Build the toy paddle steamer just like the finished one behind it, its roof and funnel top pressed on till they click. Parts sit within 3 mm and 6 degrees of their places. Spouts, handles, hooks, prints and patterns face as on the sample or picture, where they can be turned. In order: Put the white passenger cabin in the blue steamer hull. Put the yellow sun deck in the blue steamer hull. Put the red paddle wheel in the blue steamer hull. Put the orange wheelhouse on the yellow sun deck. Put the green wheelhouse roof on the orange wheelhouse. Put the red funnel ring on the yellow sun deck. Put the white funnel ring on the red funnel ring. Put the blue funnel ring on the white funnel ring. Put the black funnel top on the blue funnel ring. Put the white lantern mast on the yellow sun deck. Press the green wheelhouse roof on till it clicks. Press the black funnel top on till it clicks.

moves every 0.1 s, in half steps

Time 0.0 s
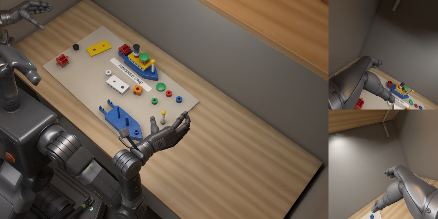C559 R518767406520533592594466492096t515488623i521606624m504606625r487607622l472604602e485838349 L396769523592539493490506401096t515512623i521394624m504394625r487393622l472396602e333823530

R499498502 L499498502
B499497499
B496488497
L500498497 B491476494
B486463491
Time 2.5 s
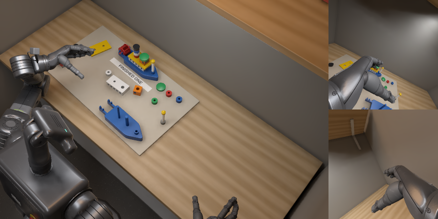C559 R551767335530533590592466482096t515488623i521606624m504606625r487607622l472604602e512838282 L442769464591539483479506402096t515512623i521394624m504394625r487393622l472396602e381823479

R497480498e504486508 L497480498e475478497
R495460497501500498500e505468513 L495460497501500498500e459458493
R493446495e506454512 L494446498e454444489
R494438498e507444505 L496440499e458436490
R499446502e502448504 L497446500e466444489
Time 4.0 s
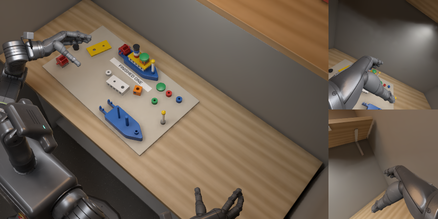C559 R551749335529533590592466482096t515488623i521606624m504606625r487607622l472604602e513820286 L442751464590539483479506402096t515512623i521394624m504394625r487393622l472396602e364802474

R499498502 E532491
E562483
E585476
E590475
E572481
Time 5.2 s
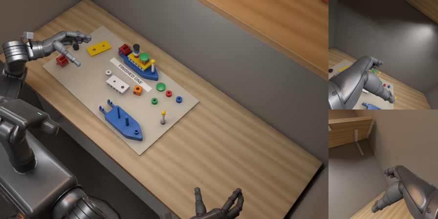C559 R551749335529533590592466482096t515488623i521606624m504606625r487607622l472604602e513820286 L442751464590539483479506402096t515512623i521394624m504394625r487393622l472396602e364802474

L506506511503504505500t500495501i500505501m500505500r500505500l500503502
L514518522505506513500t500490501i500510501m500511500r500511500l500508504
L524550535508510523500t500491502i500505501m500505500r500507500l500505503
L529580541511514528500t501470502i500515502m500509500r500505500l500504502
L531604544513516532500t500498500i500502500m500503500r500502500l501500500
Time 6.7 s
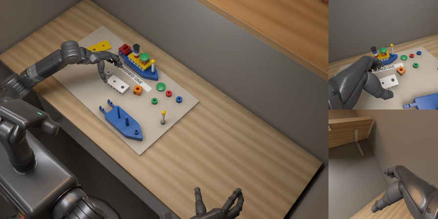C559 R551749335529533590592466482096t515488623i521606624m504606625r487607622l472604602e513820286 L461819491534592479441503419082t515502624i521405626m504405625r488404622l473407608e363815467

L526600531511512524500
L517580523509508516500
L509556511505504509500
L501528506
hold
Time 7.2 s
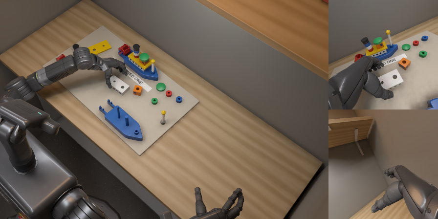C559 R551749335529533590592466482096t515488623i521606624m504606625r487607622l472604602e513820286 L464835495523596481437500422082t515502624i521405626m504405625r488404622l473407608e367818466

hold
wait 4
L498496501
hold
hold
hold
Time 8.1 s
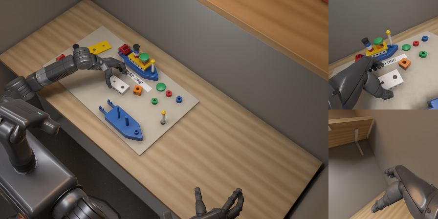C559 R551749335529533590592466482096t515488623i521606624m504606625r487607622l472604602e513820286 L464834495523596482437500422082t515502624i521405626m504405625r488404622l473407608e367818466

L499516498t500497500i500502500m500503500r500503500l500504501
L498532496t500491500i500508500m500508500r500508500l500509502
L498540496t500488500i500511500m500512500r500512500l499513501
L497534499t500488500i500511500m500512500r500512500
L500522500t500489500i500511500m500512500r500512500
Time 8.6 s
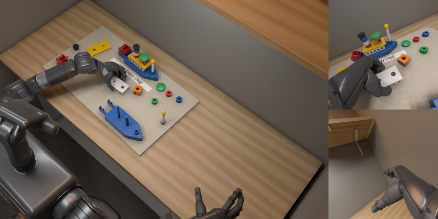C559 R551749335529533590592466482096t515488623i521606624m504606625r487607622l472604602e513820286 L464841495523596482437500422059t515490624i521416626m504417625r488416622l473422610e365821464

Lt500490500i500511500m500507500r500510500
Lt500496500i500502500m500501500r500505500l500501500
L498498501t501489498i500504499m500502499r500503500l500502500
Lt501480496i500508498m500504498
L498486501t501480496i500510498m500505499r500503499
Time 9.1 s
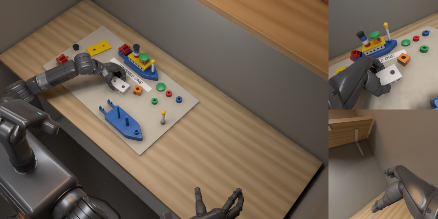C559 R551749335529533590592466482096t515488623i521606624m504606625r487607622l472604602e513820286 L464842495523596482437500422045t516483624i521422625m504422625r487423622l472423609e365821464

L498464501t500479496i500513498m500508499l500503500
L500434496
L500406484
L507396462500502500500l500501500
L510400435500504500500
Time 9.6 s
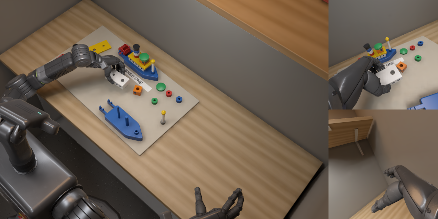C559 R551749335529533590592466482096t515488623i521606624m504606625r487607622l472604602e513820286 L465824490523596482437501423045t516483624i521423625m504424625r487424621l472425609e369816467

L514420410498504501500
L516440393498506501500
L519456385
L520464379500506500500
L519470382500506500500e560494497
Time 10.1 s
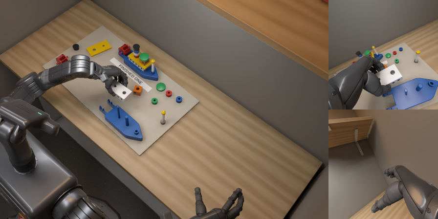C559 R551749335529533590592466482096t515488623i521606624m504606625r487607622l472604602e513820286 L469812466522596481434500425045t516483624i521423625m504424625r487424621l472425609e380814468

L518478387500506500500e560490497
L515490407498506501500e542484502
L510506435t499478496l501501500e523488504
L503514469
L499510489
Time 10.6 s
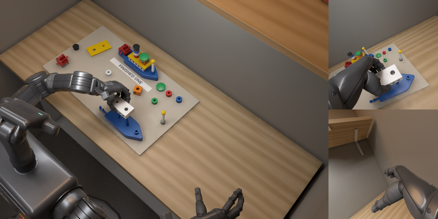C559 R551749335529533590592466482096t515488623i521606624m504606625r487607622l472604602e513820286 L472811446521596480431500427045t515483624i521424625m504424625r487424621l473425609e389811468

hold
hold
hold
L498502501500504500500
L498504501500508500500
R498498501 L499510503
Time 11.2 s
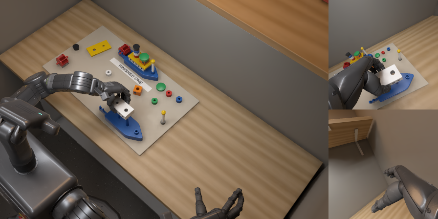C559 R551749335529533590592466482096t515488623i521606624m504606625r487607622l472604602e513820286 L472812446520596479429500429045t515483625i521424625m504424625r487424621l473425609e388812468

L499514503499504498500
L498524501
L498530501
L498542501t499478495i499511499l499500500
L498548501
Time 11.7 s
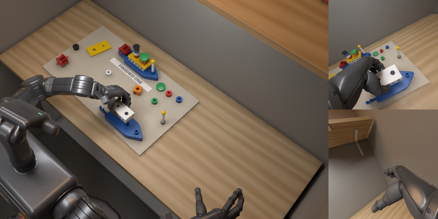C559 R551749335529533590592466482096t515488623i521606624m504606625r487607622l472604602e513820286 L473818446521595478428500430045t515483624i521424625m504424625r487424621l473425609e384815467

L498552501
L498552501
L498552501
L498550501
L498540501
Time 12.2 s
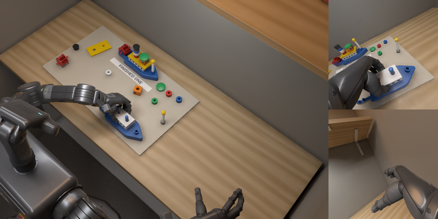C559 R551749335529533590592466482096t515488623i521606624m504606625r487607622l472604602e513820286 L472831446521595478428500430045t515483624i520423626m504424625r487424621l472424609e379822464

L498528501
L498514501
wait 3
L498502501t499489498i500506499m500503499r500501500
Lt499500500i500501500m500501500r500501500
Lt500501500i500499500m500499500r500499500l500499500
Lt500501500i500498500m500498500r500498500l500498500
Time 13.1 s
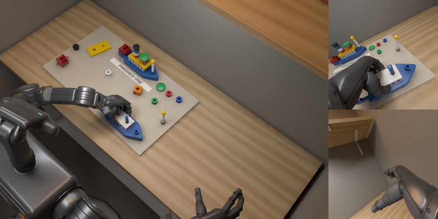C559 R551749335529533590592466482096t515488623i521606624m504606625r487607622l472604602e513820286 L472835446521595479428500430047t515485624i521423626m504423625r487424621l472424609e377823463

L498498501t500501500i500497500m500497500r500497500l500497500
L499490503t500502500i500497500m500497500r500497500l500496500
L499468503t500507500i500493500m500492500r500492500l500489500
L498448508500498500500t500512500i500488500m500488500r500487500l500487499
L485450543500484504500l501490498e508466523
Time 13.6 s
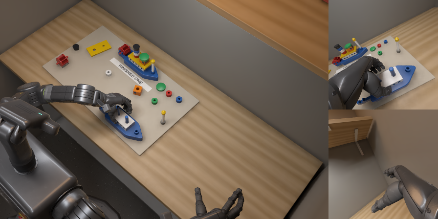C559 R551749335529533590592466482096t515488623i521606624m504606625r487607622l472604602e513820286 L472830446521595479429500430064t515492625i521414626m504414625r487414621l472411609e379821464

L470466583502470508500
L459488616501458511500i500499500l500498499
L454504628501452511500
L453512634502450512500
L453512634502450512500t500499500
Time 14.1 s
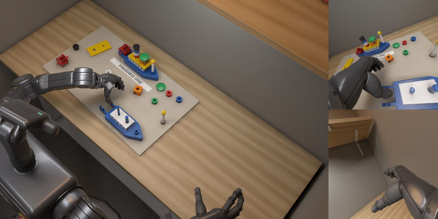C559 R551749335529533590592466482096t515488623i521606624m504606625r487607622l472604602e513820286 L463827472518597486456496410075t514498624i521409626m504408625r487408621l472407607e373815468

L453512634504450511500l500501501
L454512633504450511500e491478512
L453514634502452512500l500500501e500476512
L454512633502452512500e509476513
L453514634502450512500e520478512
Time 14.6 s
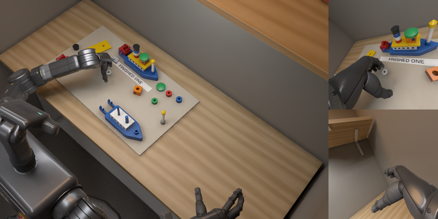C559 R551749335529533590592466482096t515488623i521606624m504606625r487607622l472604602e513820286 L452831505512599494496494400074t514498624i521409626m504408625r487408621l472408608e372810471

L454512633505450513500e531476510
L456512632504450511500e542472509
L456514632504452511500
L458518623504454511500
L463520614504458511500
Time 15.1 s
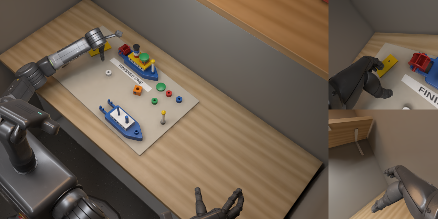C559 R551749335529533590592466482096t515488623i521606624m504606625r487607622l472604602e513820286 L442834534504600499534497406074t514498624i521409626m504408625r487408621l473408608e383803473

L470526587503468510500
L482532558503478505500
L492526527504490503500
L497512511
hold
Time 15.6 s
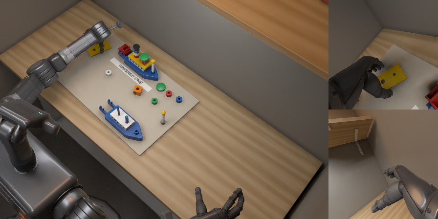C559 R551749335529533590592466482096t515488623i521606624m504606625r487607622l472604602e513820286 L436841551499600500553501415074t514498624i521409626m504408625r487408621l473408608e394798473

hold
hold
L500500500t501497500i500502500m500504500r500504500l500501501
L501504497i500503500
L503508496i500503500
L501510497t500494500
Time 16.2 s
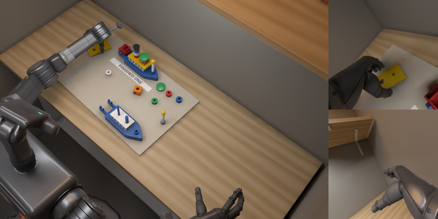C559 R551749335529533590592466482096t515488623i521606624m504606625r487607622l472604602e513820286 L436841551499600501552501415069t515495624i521411626m504412625r487411621l473410609e394799472

L499510498t500499500
L497510499
L497510499
L500508500
L500508500
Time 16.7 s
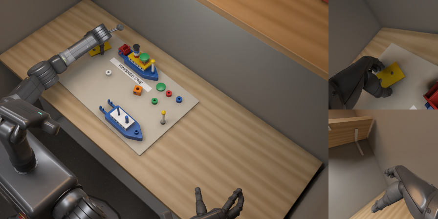C559 R551749335529533590592466482096t515488623i521606624m504606625r487607622l472604602e513820286 L437844550499600501552501415067t515494624i521412626m504412625r487412621l473410609e394800472

L497498499
L497498499
hold
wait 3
Li500499500r500501500l500501500
L500500500t500494500i500504500m500506500r500505500l500507501
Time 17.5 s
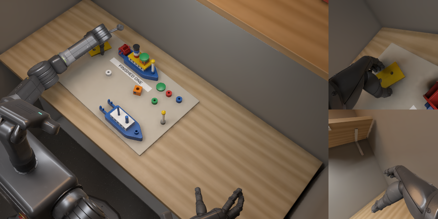C559 R551749335529533590592466482096t515488623i521606624m504606625r487607622l472604602e513820286 L437844550499600501552501415067t515494624i521412626m504412625r487412621l473411609e394800472

L500502500t500490500i500510500m500510500r500505500
Lt500495500i500510500m500505500r500505500l500505500
Lt501495500i500503500m500505500r500505500l500504500
Lt501499500m500501500r500506500l500505500
L496502500t501494500i500502500m500502500r500506500l500505500
